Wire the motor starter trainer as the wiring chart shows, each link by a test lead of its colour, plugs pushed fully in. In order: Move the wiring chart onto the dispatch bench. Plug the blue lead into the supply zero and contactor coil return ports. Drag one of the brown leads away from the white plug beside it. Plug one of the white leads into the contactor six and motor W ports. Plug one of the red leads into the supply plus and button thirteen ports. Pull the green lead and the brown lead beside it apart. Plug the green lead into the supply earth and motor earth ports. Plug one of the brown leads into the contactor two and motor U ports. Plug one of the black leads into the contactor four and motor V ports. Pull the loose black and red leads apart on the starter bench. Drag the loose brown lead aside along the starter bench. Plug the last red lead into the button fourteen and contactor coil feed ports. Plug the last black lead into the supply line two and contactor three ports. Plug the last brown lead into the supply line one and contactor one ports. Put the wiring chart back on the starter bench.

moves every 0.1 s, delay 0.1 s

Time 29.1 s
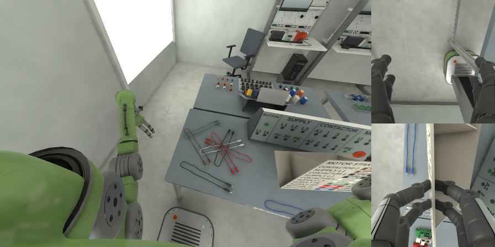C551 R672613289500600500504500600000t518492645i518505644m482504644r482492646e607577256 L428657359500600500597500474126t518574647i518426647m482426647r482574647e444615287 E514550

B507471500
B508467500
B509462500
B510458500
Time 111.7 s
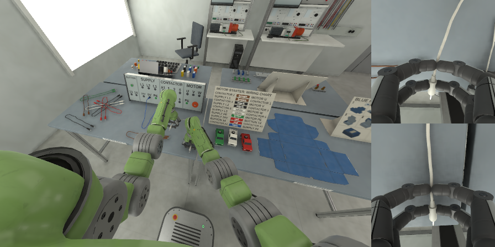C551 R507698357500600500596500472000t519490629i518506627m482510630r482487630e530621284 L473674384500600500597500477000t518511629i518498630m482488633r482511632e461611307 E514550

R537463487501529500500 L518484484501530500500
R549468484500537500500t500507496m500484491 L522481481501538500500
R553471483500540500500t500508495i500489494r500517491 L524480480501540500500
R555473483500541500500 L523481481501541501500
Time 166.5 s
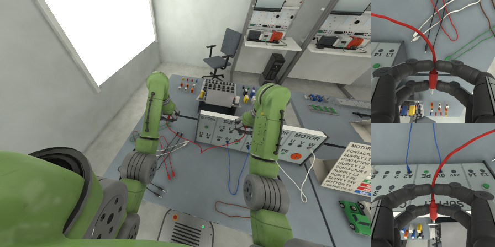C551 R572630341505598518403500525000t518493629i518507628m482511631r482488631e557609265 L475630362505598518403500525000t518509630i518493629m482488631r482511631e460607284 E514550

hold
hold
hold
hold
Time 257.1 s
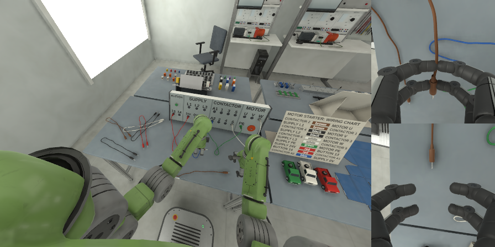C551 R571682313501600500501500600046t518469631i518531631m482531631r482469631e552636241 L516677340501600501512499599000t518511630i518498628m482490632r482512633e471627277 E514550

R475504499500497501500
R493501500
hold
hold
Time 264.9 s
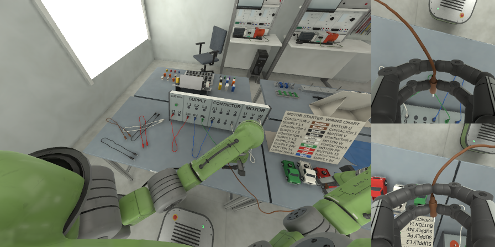C551 R644647277500600501400500503000t518493629i518506629m482511631r482489631e579610244 L547646303500600500400500505000t519508628i518498630m482490633r482512633e482607268 E514550

hold
R498499499
hold
hold
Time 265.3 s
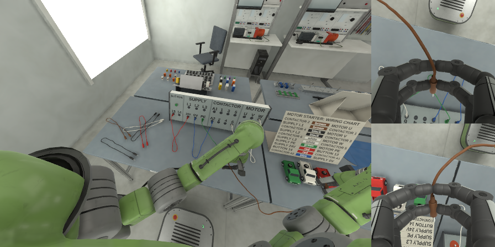C551 R644647277500600500400500504000t518493629i518506629m482511631r482489631e579611243 L547647303500600500400500505000t519508628i518498630m482490633r482512633e482608268 E514550

hold
hold
hold
hold
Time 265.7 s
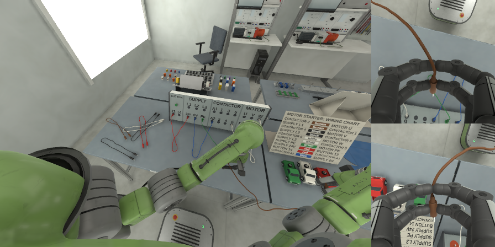C551 R643647277500600500400500504000t518493629i518506629m482511631r482489631e579610243 L547647303500600500400500505000t519508628i518498630m482490633r482512633e482608268 E514550

hold
hold
B501500499
B502501498
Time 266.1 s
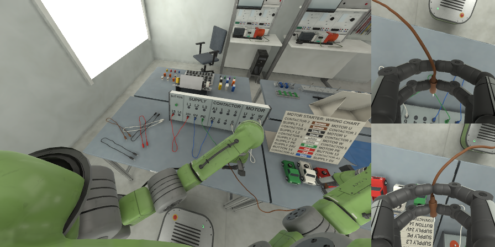C551 R643647277500600500400500504000t518493629i518506629m482511631r482489631e579610243 L547647303500600500400500505000t519508628i518498630m482490633r482512633e482608268 E514550

B503501498
B504502498
B505502497
B505502496
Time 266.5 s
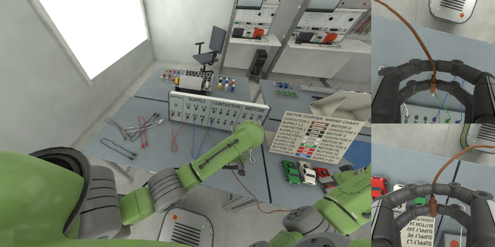C551 R643647277500600500400500504000t518493629i518506629m482511631r482489631e579611244 L547647303500600500400500505000t519508628i518498630m482490633r482512633e482608269 E514550

B506502496
B506502496
B507503496
B508503495
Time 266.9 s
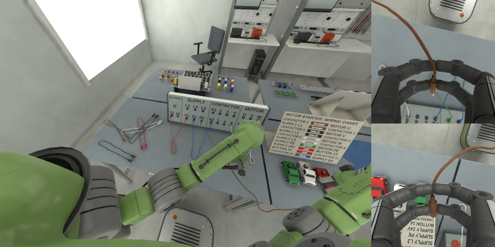C551 R643647277500600500400500504000t518493629i518506629m482511631r482489631e579611244 L547647303500600500400500505000t519508628i518498630m482490633r482512633e482608268 E514550

B509503494
B508503494
B509504494
B509504494
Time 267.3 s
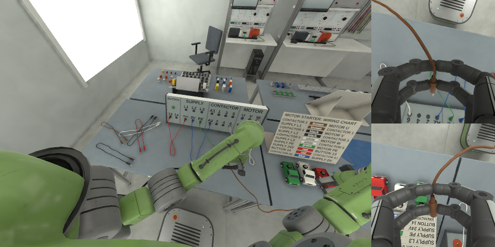C551 R643647277500600500400500504000t518494629i518506629m482511631r482489631e579610243 L547647303500600500400500505000t519508628i518498630m482490633r482512633e482608268 E514550

B510504493
B510504493
B511504493
B510504493
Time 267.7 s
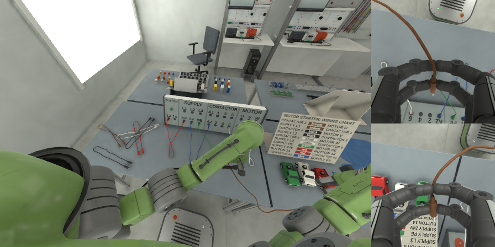C551 R643647277500600500400500504000t518494629i518506629m482511631r482489631e579611244 L547647303500600500400500505000t519508628i518498630m482490633r482512633e482608269 E514550

B510504493
B510504493
B511504493
B511504493
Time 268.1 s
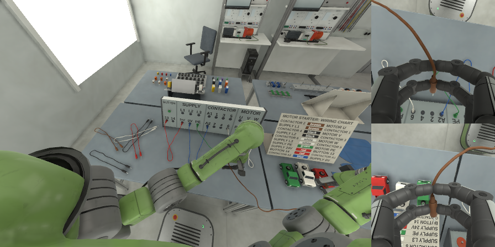C551 R643647277500600500400500504000t518494629i518506629m482511631r482489631e579611243 L547647303500600500400500505000t519508628i518498630m482490633r482512633e482608268 E514550

B511504493
B510503494
B510503494
B509504494
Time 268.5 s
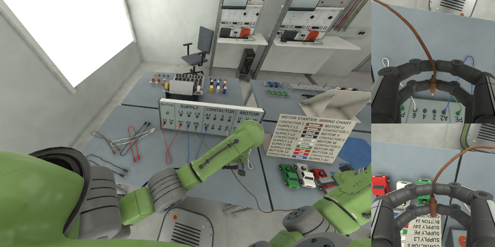C551 R643647277500600500400500504000t518494629i518507629m482511631r482489631e579611243 L547647303500600500400500505000t519508628i518498630m482490633r482512633e482608268 E514550

B509504493
B508503494
B508503495
B508503495
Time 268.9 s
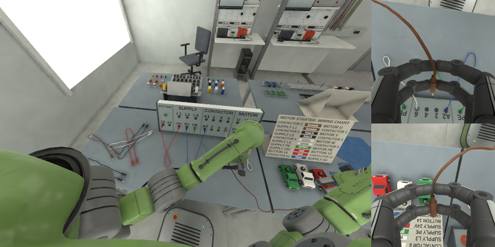C551 R643647277500600500400500504000t518494629i518507629m482511631r482489631e579610243 L547647303500600500400500505000t519508628i518498630m482490633r482512633e482608268 E514550

B507503495
B506502496
B506502496
B506502496
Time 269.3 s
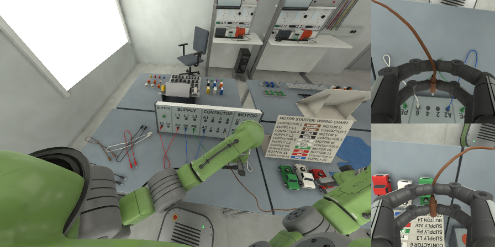C551 R643647277500600500400500504000t518494629i518507629m482511631r482489631e579610243 L547647303500600500400500505000t519508628i518498630m482490633r482511633e482608268 E514550

B504502497
B503501498
B503501498
hold
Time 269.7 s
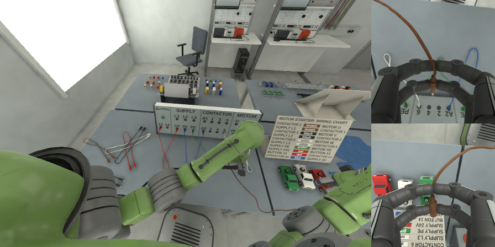C551 R643647277500600500400500504000t518494629i518507629m482511631r482489631e579610243 L547647303500600500400500505000t519508628i518498630m482490633r482511633e482608268 E514550

B501501499
hold
B501500499
B502500499
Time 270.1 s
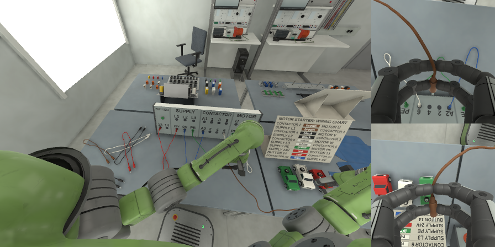C551 R643647277500600500400500504000t518494629i518507630m482511631r482489631e579611243 L547647303500600500400500505000t519509628i518498630m482490633r482511633e482608268 E514550

B503501498
B504502498
B505502497
B506502496
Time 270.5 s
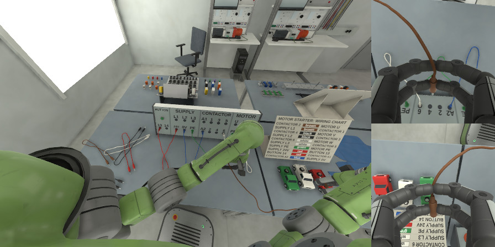C551 R643647277500600501400500504000t518494629i518507630m482511631r482489631e578611244 L547647303500600500400500505000t519509628i518498630m482490633r482511633e482608269 E514550

B507503495
B508503494
B509503494
B510504494
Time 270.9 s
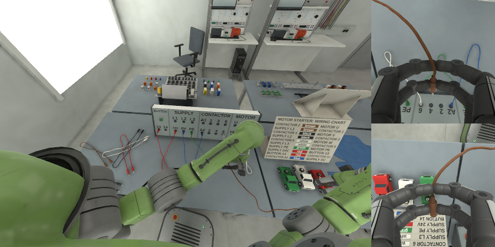C551 R643647277500600500400500504000t518494629i518507630m482511631r482489631e579611244 L547647303500600500400500505000t519509628i518498630m482490633r482511633e482608269 E514550

B510504494
B510504493
B510504493
B510504493
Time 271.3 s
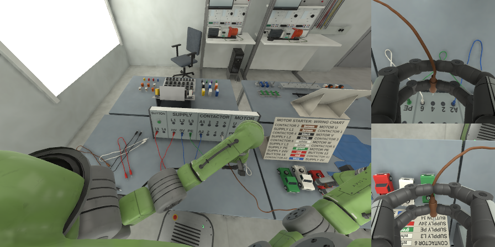C551 R643647277500600500400500504000t518494629i518507630m482511631r482489631e579611243 L547647303500600500400500505000t519509628i518498630m482490633r482511633e482608268 E514550

B510504493
B510504493
B510503494
B509503494
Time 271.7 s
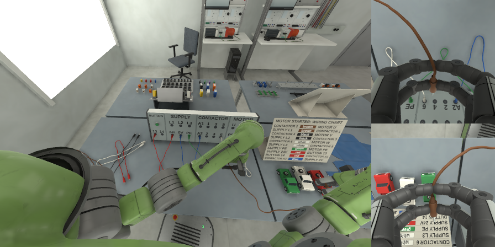C551 R643647277500600501400500504000t518494629i518507630m482511631r482489631e579611244 L547647303500600500400500505000t519509628i518498630m482490633r482511633e482608268 E514550

B508503495
B507503495
B507503496
B506502496
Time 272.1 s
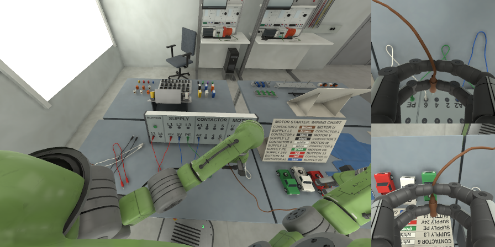C551 R643647277500600500400500504000t518494629i518507630m482511631r482489631e579611243 L547647303500600500400500505000t519509628i518498630m482490633r482511633e482608268 E514550

B505502497
B503501497
B502501498
hold
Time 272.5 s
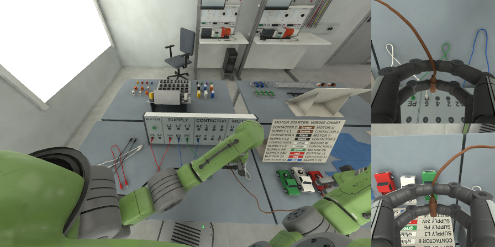C551 R643647277500600500400500504000t518494629i518506629m482511631r482489631e579611243 L547647303500600500400500505000t519509628i518498630m482490633r482511633e482608268 E514550

hold
hold
R485501519498500500500 L489516519498500501500
R472503540497500500500 L480532539495500503500
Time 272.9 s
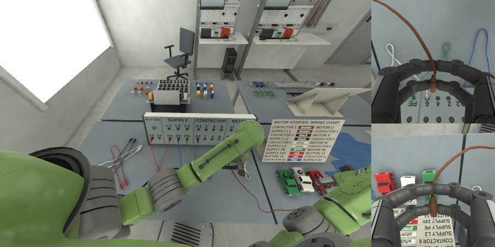C551 R643647277500600500400500504000t518494629i518506629m482511631r482489631e579611243 L547647303500600500400500505000t519509628i518498630m482490633r482511633e482608268 E514550

R464504550496500500500 L475541549493500504500
R463503549496500500500e490496520 L475540549494500504500e503512527
R461503546496500500500e489494519 L475540548494500503500e503510528
R458503541496500500500 L476539546495500503500
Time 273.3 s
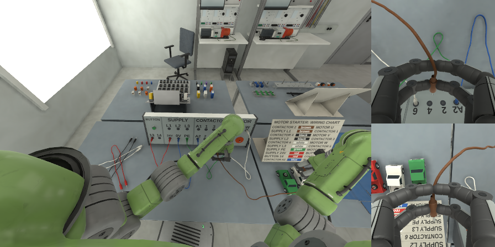C551 R631649295500600495400500504000t518494629i518506629m482511631r482489631e575610250 L539662320495599491400495505000t519509629i518498630m482490633r482511633e483613278 E514550

R455503537496500500500 L480536542496500503500
R454502535497500501500 L485531539497500502500
R453503535497499501500e488490519 L490526535
R452504536496499501500e488488520 L495520529e503502514
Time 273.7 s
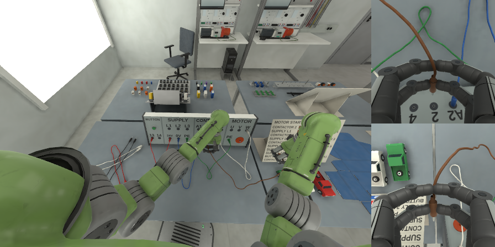C551 R613650312500599489400501504000t518494628i518506630m482511631r482489631e569609258 L531677338490598482401491505000t519509629i518498630m482490633r482511633e486615291 E514550

R451503536496500500500e488488524 L498511517e504502512
R452503535497500500500e488489525 Le502502504
R452503534497500501500e488489527
R455502531497500501500e489491529 L498499498
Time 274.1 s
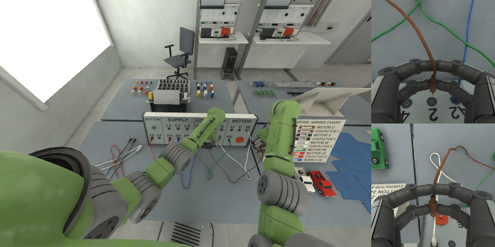C551 R593652327500598482400501503000t518494628i518506630m482511631r482489631e564603267 L530682346490598482401491505000t519509629i518498630m482490633r482511633e488615296 E514550

R471501519
R489500507
hold
hold
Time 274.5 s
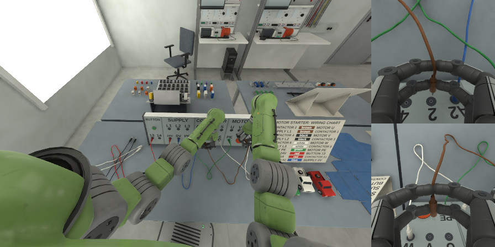C551 R581653335500598479400500503000t518494628i518506630m482511631r482489631e561601274 L530683346490598483401491506000t519509629i518498630m482490633r482511633e488616296 E514550

hold
hold
R500499499
hold
